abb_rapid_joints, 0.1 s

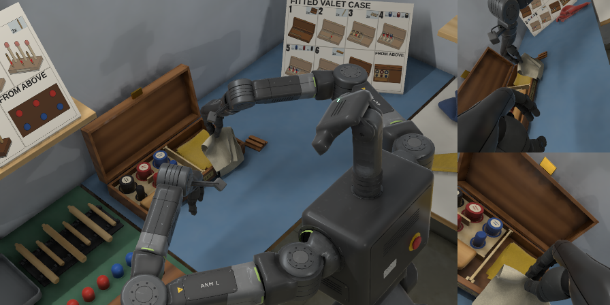R joints 94 30 -84 86 56 -74 59, 627 -115 126, 2 0 -100, 100 0 2, 0, tips 14 37 125, 21 51 126, 5 52 126, -10 42 56, -22 42 51. L joints 100 60 -81 120 95 -63 6, 429 157 182, 0 1 -100, -57 82 1, 33, tips 15 -23 124, 24 -71 125, 7 -70 125, -10 -40 66, -21 -39 59. Torso joints 230. Base. Camera -484 926 1496, 51 -51 -69, -73 -68 -5
T_ROB_R: MoveAbsJ [93.7,30.0,-84.4,86.2,55.7,-73.6,59.3], vmax, fine, tool0;
T_ROB_R: g_MoveTo 0.0;
T_ROB_R: Set_thumb [14.4,37.0,125.4];
T_ROB_R: Set_index [20.9,51.2,125.9];
T_ROB_R: Set_middle [5.5,51.7,125.8];
T_ROB_R: Set_ring [-10.4,42.5,56.0];
T_ROB_R: Set_little [-21.9,41.6,51.0];
T_ROB_L: MoveAbsJ [100.4,60.5,-81.1,120.1,94.6,-63.5,6.0], vmax, fine, tool0;
T_ROB_L: g_MoveTo 32.5;
T_ROB_L: Set_thumb [15.2,-23.0,124.4];
T_ROB_L: Set_index [23.9,-70.6,125.2];
T_ROB_L: Set_middle [6.7,-70.4,125.2];
T_ROB_L: Set_ring [-10.0,-40.3,66.2];
T_ROB_L: Set_little [-21.1,-39.3,59.3];
Set_torso [230.2];
Set_base [0.0,0.0,0.0];

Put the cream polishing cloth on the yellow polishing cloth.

T_ROB_R: MoveAbsJ [92.3,27.6,-84.5,80.2,54.9,-70.5,56.7], vmax, fine, tool0;
T_ROB_R: Set_thumb [18.6,70.3,110.4];
T_ROB_R: Set_index [19.4,34.6,118.8];
T_ROB_R: Set_middle [4.9,37.0,117.1];
T_ROB_R: Set_ring [-10.6,42.8,55.8];
T_ROB_R: Set_little [-21.4,41.5,50.9];
T_ROB_L: g_MoveTo 32.4;
T_ROB_L: Set_thumb [15.4,-23.0,124.4];
T_ROB_L: Set_index [23.7,-71.4,124.9];
T_ROB_L: Set_middle [6.4,-70.8,125.1];
T_ROB_L: Set_ring [-10.0,-40.1,66.3];
T_ROB_L: Set_little [-20.7,-39.3,59.5];
Set_base [-0.1,0.0,0.0];
